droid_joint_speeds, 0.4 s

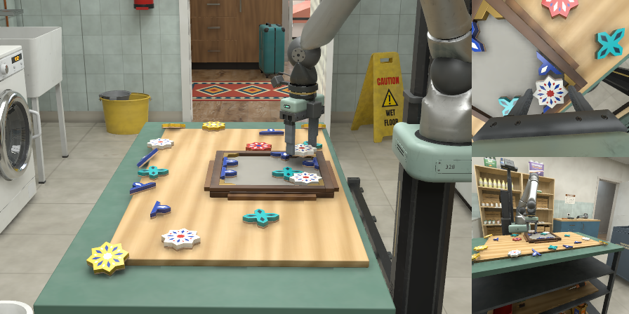R joints 42 26 -46 132 34 35 19, 88 -365 69, 0 0 -100, -73 68 0, 72. Torso joints 510. Camera 1588 -478 529, -95 -3 -31, -3 100 -1

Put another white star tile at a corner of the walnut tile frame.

[0.03, 0.02, -0.01, 0.00, 0.03, -0.01, 0.01, 0.44, 0.000]
